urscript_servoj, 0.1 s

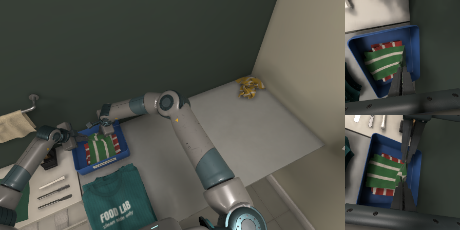R joints 101 4 -126 67 -75 35 -32, 798 77 171, 36 33 -87, 93 0 38, 3. L joints 74 34 -74 79 -105 64 -52, 799 168 170, 36 -33 -87, 92 0 38, 4. Torso joints 785. Base. Camera 54 -48 1119, 56 -23 -79, -42 -91 -4
servoj([1.7566, 0.0620, -2.1978, 1.1774, -1.3050, 0.6067, -0.5635]) # right
rq_move(250) # right
servoj([1.2921, 0.5983, -1.3000, 1.3802, -1.8263, 1.1217, -0.8990]) # left
rq_move(247) # left
set_torso([0.785])
set_base([0.000, 0.000, 0.0000])

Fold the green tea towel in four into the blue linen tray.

servoj([1.7513, 0.0622, -2.2095, 1.1964, -1.3002, 0.6002, -0.5500]) # right
rq_move(255) # right
servoj([1.2772, 0.6087, -1.3047, 1.4034, -1.8252, 1.1249, -0.8824]) # left
rq_move(255) # left
set_base([0.000, 0.000, 0.0004])
